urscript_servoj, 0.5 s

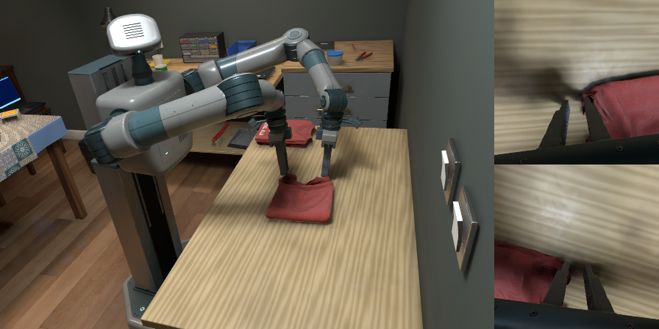R joints 110 -9 -111 101 -80 69 94, 468 150 835, 12 -7 -99, -18 98 -9, 28. L joints 108 33 -120 97 -68 67 64, 611 175 835, -9 -10 -99, 18 -98 8, 28. Torso joints 590. Base. Camera 883 -962 1572, -39 77 -51, 91 39 -10
servoj([1.9116, -0.1623, -1.9368, 1.7558, -1.3990, 1.2048, 1.6485]) # right
rq_move(199) # right
servoj([1.8916, 0.5746, -2.0989, 1.6883, -1.1900, 1.1690, 1.1218]) # left
rq_move(198) # left
set_torso([0.590])
set_base([0.000, 0.000, 0.0000])

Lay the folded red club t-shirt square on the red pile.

servoj([1.9450, -0.1177, -1.8793, 1.7778, -1.3662, 1.2072, 1.6315]) # right
servoj([1.9450, 0.5562, -2.0892, 1.6764, -1.1577, 1.2500, 1.1300]) # left
set_base([0.000, 0.000, 0.0005])
